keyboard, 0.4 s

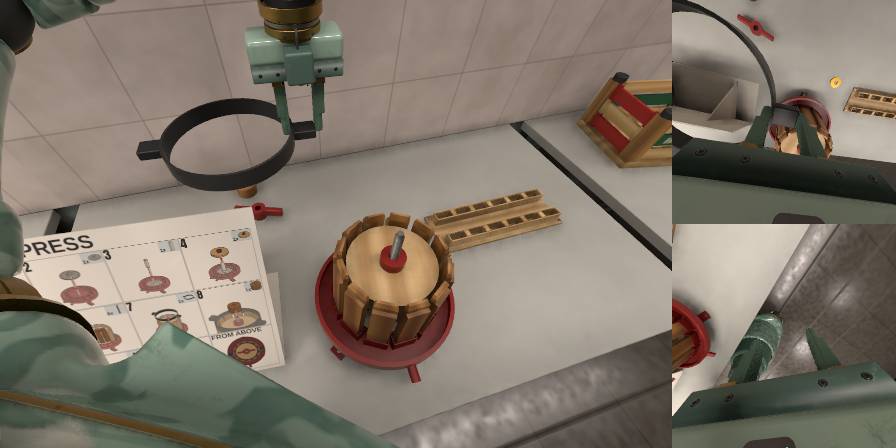R 435 329 75, 0 100 0, 90 0 -44, 60. L -50 255 389, 0 100 0, 98 0 21, 36. Base. Head 25 52. Camera 1433, 0 79 62, 100 0 0

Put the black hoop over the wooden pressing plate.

R> d1 L> d90 s39 q2 j1 x36
